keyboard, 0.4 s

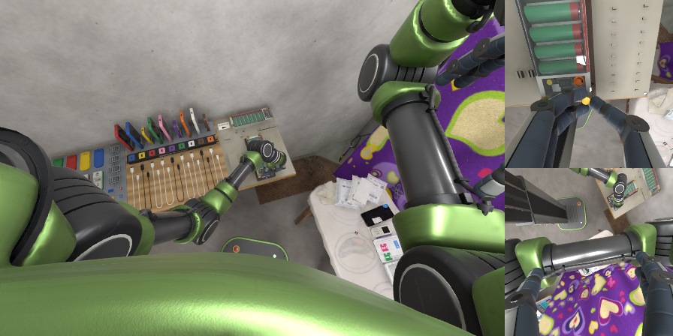R 243 192 139, 0 100 0, 17 0 99, 126, tips 0 -75 146, 12 74 147, -12 74 147. L 100 912 392, 1 100 1, 99 -1 11, 1, tips 0 10 145, 12 -11 147, -12 -6 146. Base. Head 10 66. Camera 1814, 0 91 41, 100 0 0

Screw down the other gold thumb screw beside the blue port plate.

L> a3 f1 s5 e42 x1 thumb 0 -2 -1 index 0 3 -1 middle 0 2 -1
